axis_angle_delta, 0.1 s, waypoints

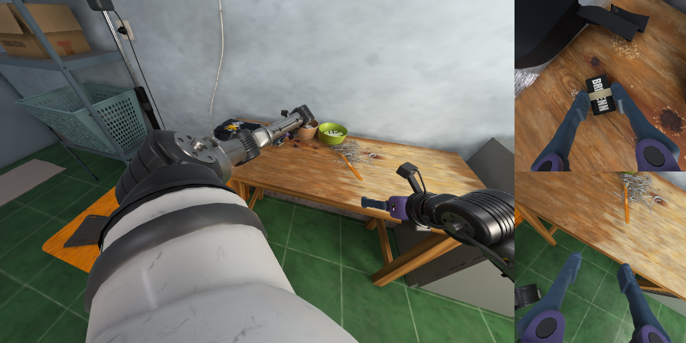R 501 176 123, 31 59 -74, 88 -47 0, 60. L 507 697 19, -14 56 -82, 97 24 0, 35. Camera 76 74 504, 32 65 -69, 90 -45 0

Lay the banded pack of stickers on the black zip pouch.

right position: 0.0 0.0 0.0
left position: -0.9 0.8 4.3; rotation: -0.64 -0.35 0.68 0.3; gripper: 3.0
